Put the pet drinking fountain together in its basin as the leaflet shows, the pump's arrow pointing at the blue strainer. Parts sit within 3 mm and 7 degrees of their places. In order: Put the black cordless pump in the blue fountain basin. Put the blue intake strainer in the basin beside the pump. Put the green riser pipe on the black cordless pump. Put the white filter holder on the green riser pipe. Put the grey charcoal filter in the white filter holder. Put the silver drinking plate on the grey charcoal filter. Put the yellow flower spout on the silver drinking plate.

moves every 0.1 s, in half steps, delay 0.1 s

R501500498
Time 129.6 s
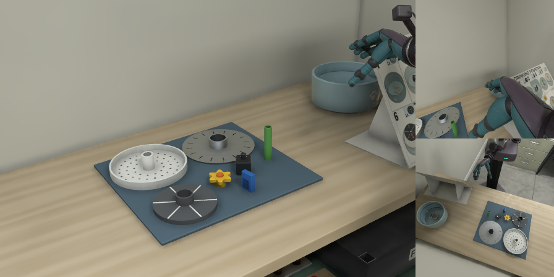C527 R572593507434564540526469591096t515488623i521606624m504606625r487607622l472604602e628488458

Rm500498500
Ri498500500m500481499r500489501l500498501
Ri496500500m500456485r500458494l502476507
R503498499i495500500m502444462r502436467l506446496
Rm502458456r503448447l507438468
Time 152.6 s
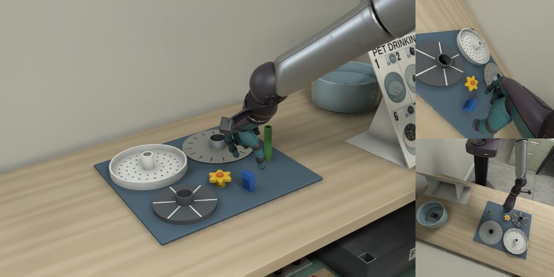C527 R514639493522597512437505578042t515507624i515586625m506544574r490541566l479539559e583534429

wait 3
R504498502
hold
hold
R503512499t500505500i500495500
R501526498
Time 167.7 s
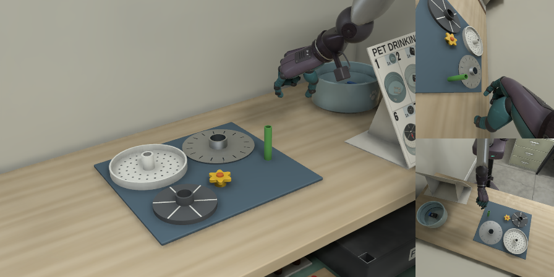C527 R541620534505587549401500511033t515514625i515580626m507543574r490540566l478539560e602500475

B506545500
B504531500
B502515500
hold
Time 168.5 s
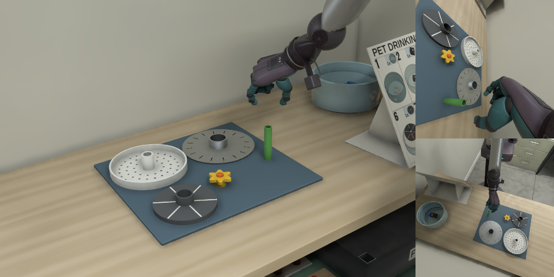C527 R529620527505587549401500511033t515514625i515580626m507543574r490540566l478539560e590500468

hold
hold
R503512499t500506500i500496500
R503528499t500507500i500495500
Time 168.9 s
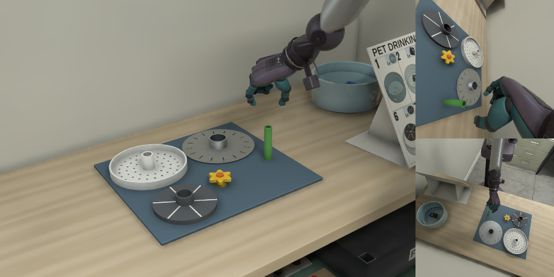C527 R529620527505587549401500511032t515514625i515579626m507543574r490540566l478539560e590500468

R503546499i500495500
R504558500t500505500i500495500
R504566500t500504500i500495500
R504572500t500504500i500495500
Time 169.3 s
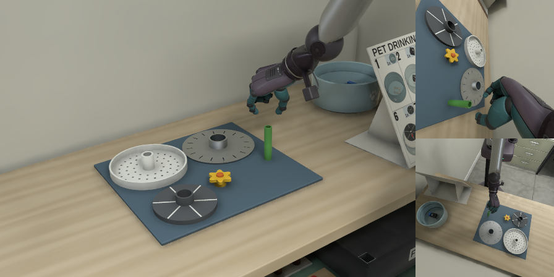C527 R529627527506587549401500511022t515521625i515573626m507543574r490540566l478539560e587503470

R503568499t500505500i500495500
R503560499t500505500i500495500
R503548499t500505500i500494500
R503536499t500505500i500494500
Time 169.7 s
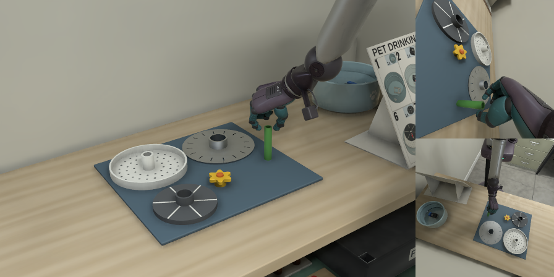C527 R529638527506587549401500511012t515527625i515567626m507543574r490540566l478539560e580512474

R503522499t500505500i500494500
Rt500505500i500494500
Rt500505500i501494500
Rt500504499i500496499
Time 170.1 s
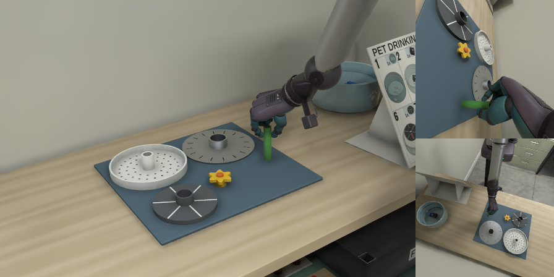C527 R529641527505587549401500511006t515531625i515561626m507543574r490540566l478539560e578514475

Rt501509497i501491497m500500498r500500498l501500498
Rt502514495i502487495m500500497r500500497
Rm500500497l501500497
Rt501515496i502486496m500500497r500500497l501500497
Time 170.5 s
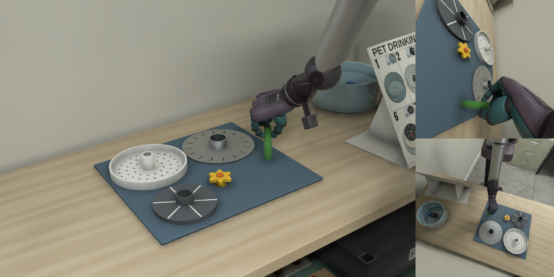C527 R529641527505587549401500511004t515532624i516560626m507543571r490540563l479539558e578514475

Rm500500497r500500497
Rm500500497l501500497
R504500502t502514496m500500497r500500497
R505500503
Ri502486495m500500497r500501497l500500498
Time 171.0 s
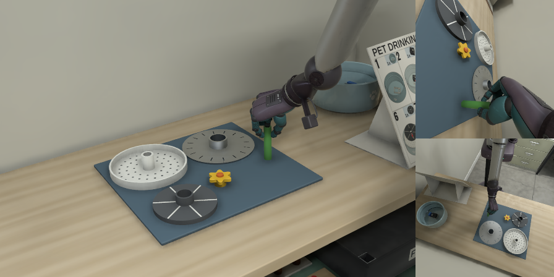C527 R529641527505587549401500511004t515532625i515560626m507544568r490540560l480539554e578514475

hold
Rm500500497r500501498l500501498
hold
hold
R503480499497500501500m500501499r499501499l500501499
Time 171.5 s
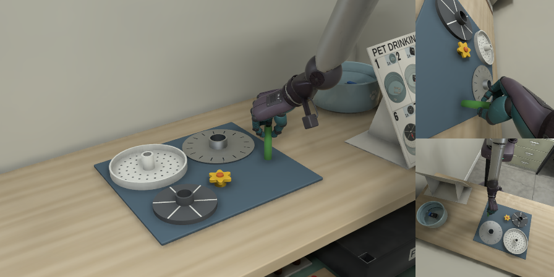C527 R529641527505587549401500511004t515532625i515560626m507544564r490541557l479540552e579514475

R504458502
R511426510497502501500
R520406523498504499500r500501499l500501500
R539404548498508499500
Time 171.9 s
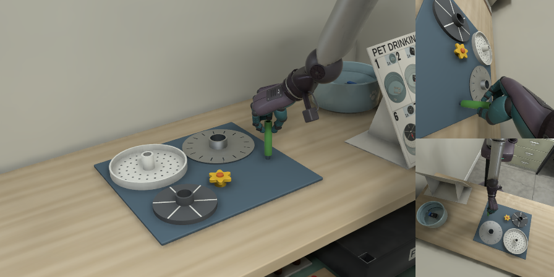C527 R530635528505588548401500512005t515532625i515560626m507545563r490542556l479541551e584508474

R555414574500510500500
R573434596500514500500
R581450607500516500500
R588464612500520500500
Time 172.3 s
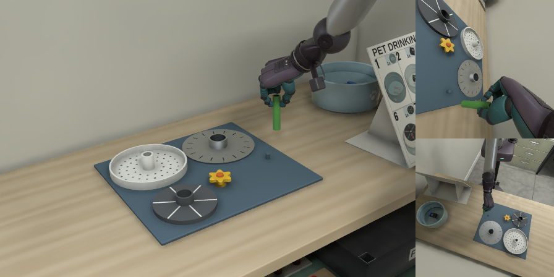C527 R538622538508588547401500517005t515532625i515560626m507545563r490543556l478542551e598502478

R588472615500520500500
R590478616500522500500
R589484617500522500500
R590486616500522500500
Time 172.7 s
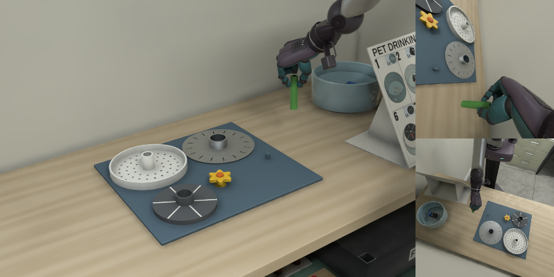C527 R550619554513588546404500526005t515532625i515560626m507545563r490543556l478542551e607503483

R588486615500522500500
R588486615502522501500
R589486617502522501500
R589488617502522501500
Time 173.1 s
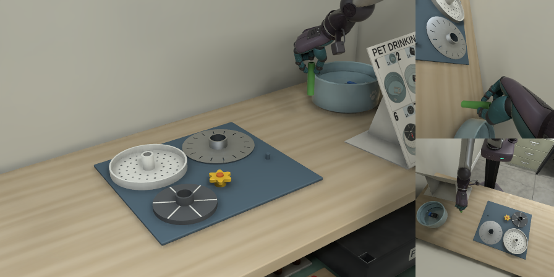C527 R564617571518588544407501537005t515532625i515560626m507545563r490543556l478542551e617507491

R589488617500522500500
R588490615500522500500
R590492616500520500500
R590498616502518501500
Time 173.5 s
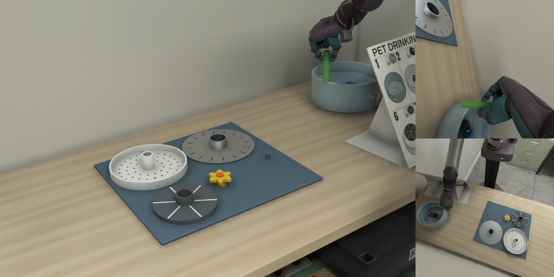C527 R579615592524588541413501549005t515532625i515560626m507545563r490543556l478542551e629515499

R589508613502516501500
R584526606502514501500
R575544592
R552556566
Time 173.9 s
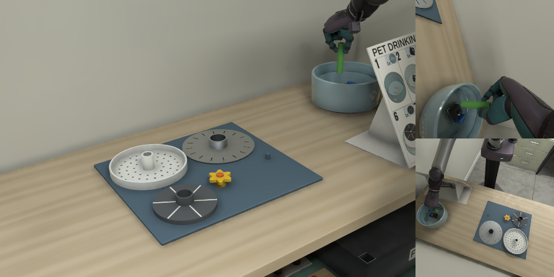C527 R593617609527588539418500557005t515532625i515560626m507545563r490543556l478542551e636528507

R532558538
R514544516
hold
hold
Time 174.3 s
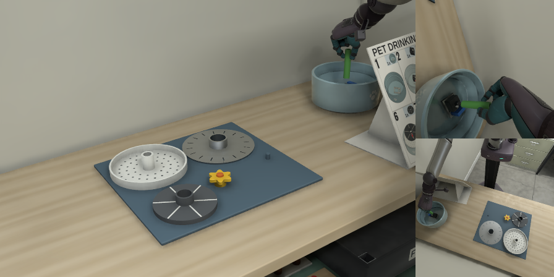C527 R598625616527588539418500558005t515532625i515560626m507545563r490543556l478542551e639536510

R501502498
hold
hold
hold
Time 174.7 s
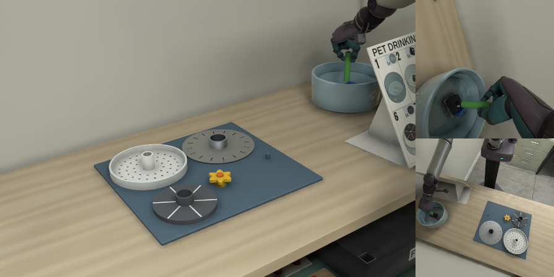C527 R598626616528588539418500558005t515532625i515560626m507545563r490543556l478542551e639537510

hold
R500496496
R498496495
hold
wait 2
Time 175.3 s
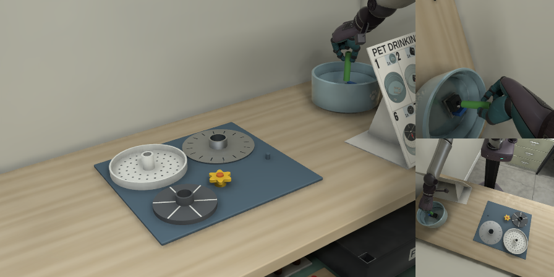C527 R598626616528588539418500558005t515532625i515560626m507545563r490543556l478542551e638536510

hold
R499500497
R500504496503502499500
R499510493505502498500
R498512490507500499500
R498512490
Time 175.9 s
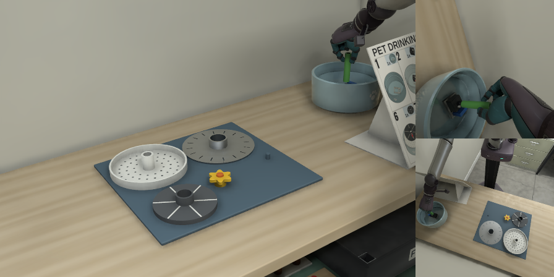C527 R598627615528587540419500558005t515532625i515560626m507545563r490543556l478542551e637536510

R496508494504500500500
R499506497
R499504497
hold
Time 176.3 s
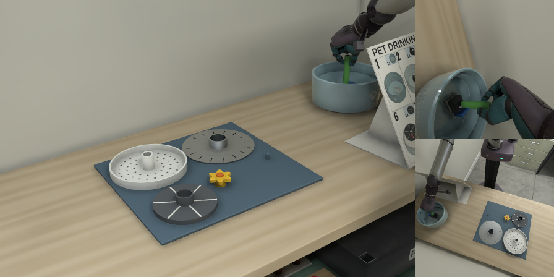C527 R598629615528586542419498558005t515532625i515560626m507545563r490543556l478542551e636535510

R500502496
R499504497
R501506498
R501508498
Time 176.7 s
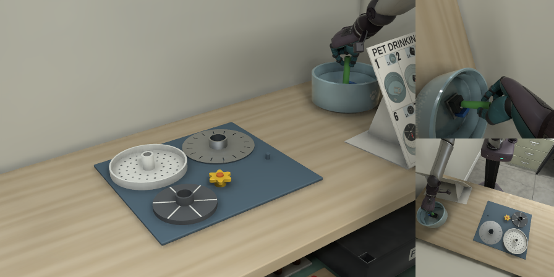C527 R598630615528586542419498558005t515532625i515560626m507545563r490543556l478542551e636536510

R501510498
R502510496
R500510496
R502510496
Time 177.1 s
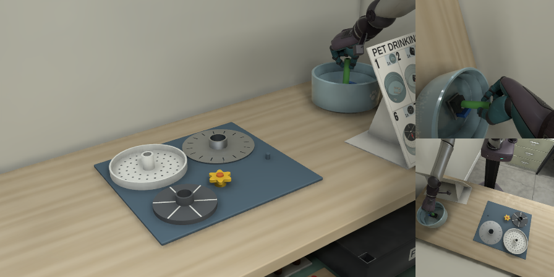C527 R598631615528586542419498558005t515532625i515560626m507545563r490543556l478542551e635537511

R499508497
hold
hold
hold
Rt500508498i501492498
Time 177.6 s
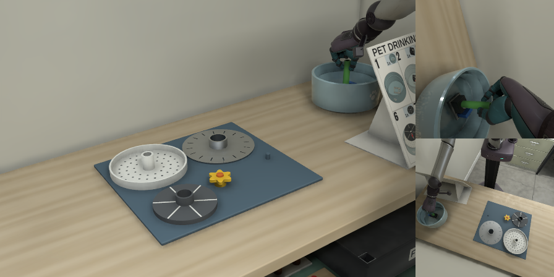C527 R598632615528586542419498558005t515532625i515560626m507545563r490543556l478542551e635537511

Rt500501500i500499500
R502498496t500498500i500502500
Rt501496500i500504500
Rt501491499i500509499m500500502r500499502l500499501
R501496498t500489499i499512499r500499504l500499503
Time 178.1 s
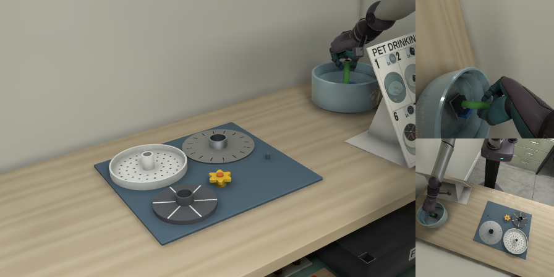C527 R598633615528586542419499558008t515530625i515562626m507545563r490543556l478542551e635537511

R501484498t500493500i500508500m499499507l500499503
R501470498t500498500i500503500m499500506r500499506l501498506
R501452498m499500506l500500503
R499440497m500500502r500499505l500500503
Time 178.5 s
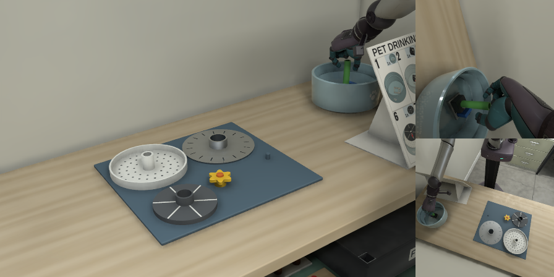C527 R598630615528586542419498558022t515521624i515572626m506544570r490541562l478539556e636536510

R499438497m500500502r500500502l500500502
R499444497m500500502r500500502l501499503
R499462497
Rm500500502
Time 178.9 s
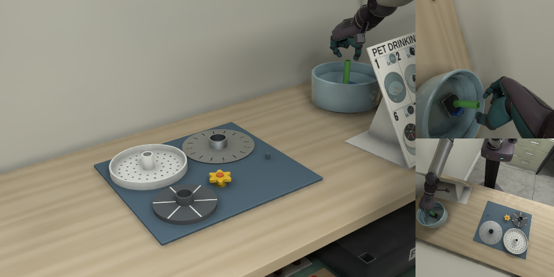C527 R598622615528586542419498558021t515522624i515572625m506544572r490540565l479539559e637531508

hold
hold
hold
hold
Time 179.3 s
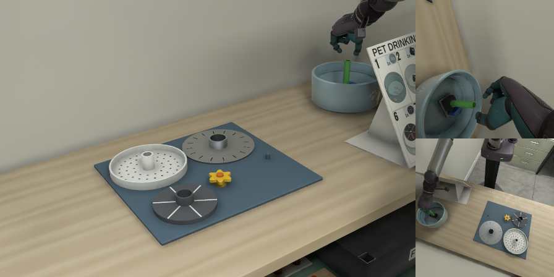C527 R598620615528586542419498558021t515522624i515572625m506544574r490540566l479539560e637530508

Rt500499500i500501500m500500501
Rt500492502i501510502m500501511
Rt500480502i504522502m499513534
Rt500472500i504525500m497541548
Rt500474497i506523496m500554539
Ri505513497m501549518
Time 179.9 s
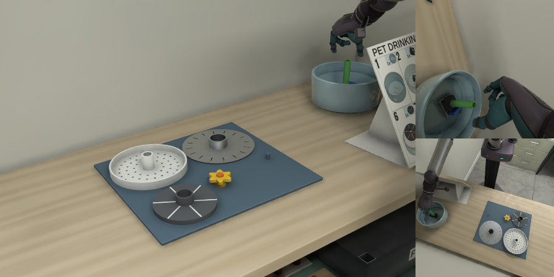C527 R598620615528586542419498558067t515499626i519596627m504566618r490540566l479539560e637530508

Ri504507498m502528502
Rm501512499
hold
R491500491500498500500t500511501i500488501m500489500
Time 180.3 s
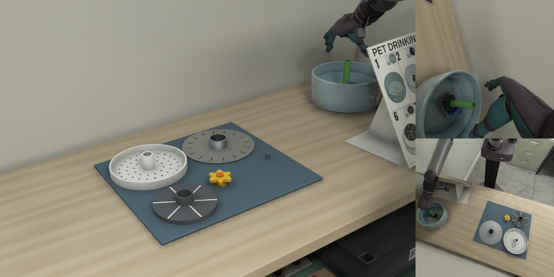C527 R598620615528586542419498558096t515488623i523606624m506605626r490540566l479539560e637530508

R475502479500496500500i500488501m500489500
R449504459500492500500t500515501i500487500m500489500
R422506442500488500500t500512500i500490500m500489500
R400508426498484499500t500505500i500499500m500497499l500500499
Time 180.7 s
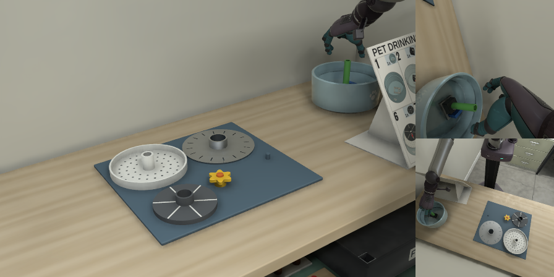C527 R593621612527586543417499556076t515501624i523591625m506594626r490540566l479539560e634528507

R387510418498482499500t500504500i500496500m500497500l501500500
R380508412498480499500t500503500i500499500m500499500l501500500
R377510411500478500500t500509500i500496500m500496500r500500499l500500499
R375508410500476500500t500502500i500499500m500499500r500500501l499500500
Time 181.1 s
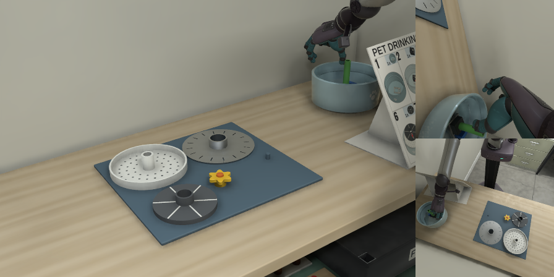C527 R576622600523586545412499548065t515508624i523587626m506589625r490540566l479539560e623523504

R377510411500474500500t500506500i500496500m500496500r500500499l500500499
R377510411498472499500t500497500i500499500m500498500r500500501l500500501
R378510409497472501500
R377510411497470501500
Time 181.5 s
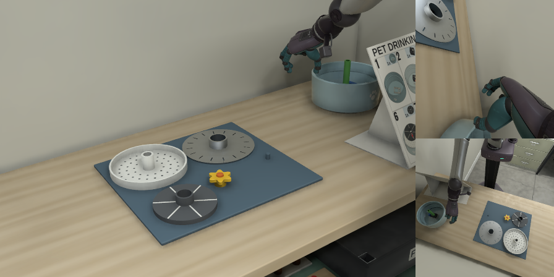C527 R556624587517586547406500535058t515511624i523584626m506585625r490540566l479539559e614521501

R377508411499470502500
R377510411500470500500
R377510411500470500500
R377510411498470499500
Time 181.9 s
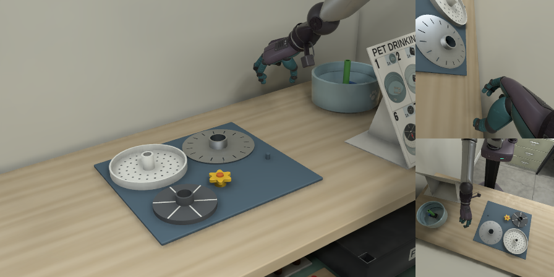C527 R539625575510587549402499522061t515509624i523585626m506585625r490540566l478539560e608521500

R379510411498470499500
R379510411498470499500
R379508411499470502500
R379508411499470502500
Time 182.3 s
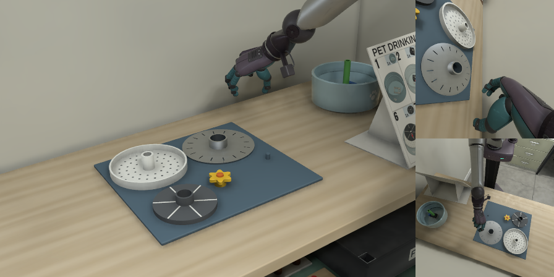C527 R517628561502587549400500504061t515509624i523585626m506585625r490540566l478539560e598524498

R379510411499472502500
R378510413500472500500
R378510413500474500500
R376510412500474500500
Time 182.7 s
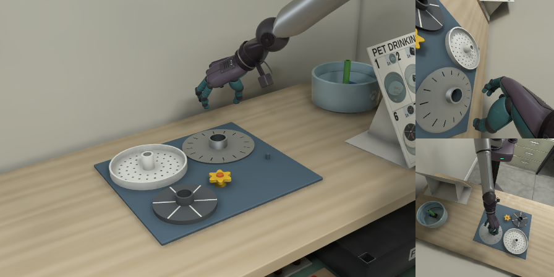C527 R497629548495587549401500489061t515509624i523585626m506585625r490540566l478539560e590530497

R379510411500476500500
R379512411500478500500
R379514411499480502500
R380518414499484502500
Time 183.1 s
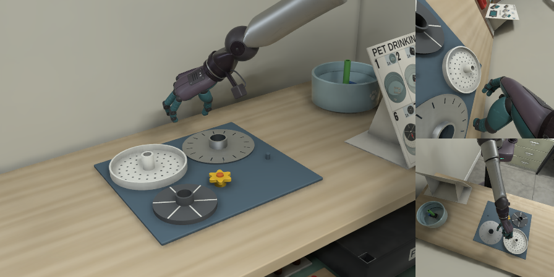C527 R477631534489587547403501477061t515509624i523585626m506585625r490540566l478539560e579539494

R385526417499488502500
R403534430
R430544448500496500500
R460540469
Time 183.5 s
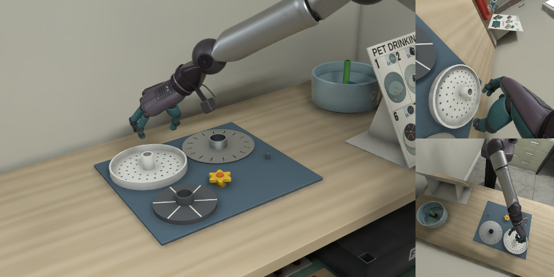C527 R459636522486588546404500470061t515509624i523585626m506585625r490540566l478539560e567550488

R483528485
hold
hold
hold
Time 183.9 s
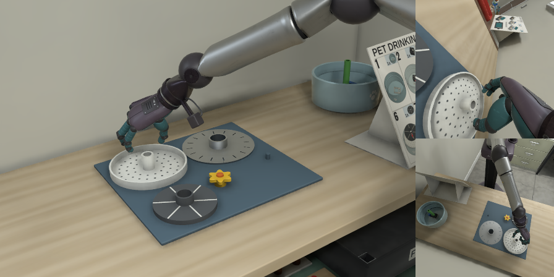C527 R456640520486588546405501470061t515509624i523585626m506585625r490540566l478539560e565554486

hold
R503498499
hold
R504498500
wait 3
R504512500t500505500i500496500m500495500
R504526500
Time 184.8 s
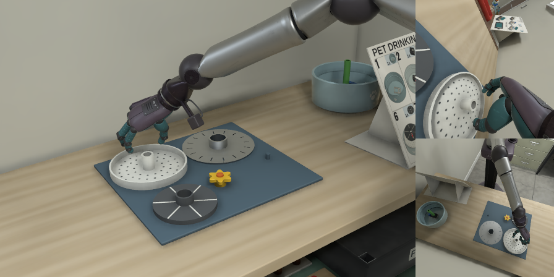C527 R456641520486588546405500470061t515509624i523585626m506585625r490540566l478539560e565554486

R504540500i500496500m501495500
R504544502t500504500i500495500m501495500
R504540502501500503500t500504500i500495500m500495500
R504532502t500504500i500495500m500495500
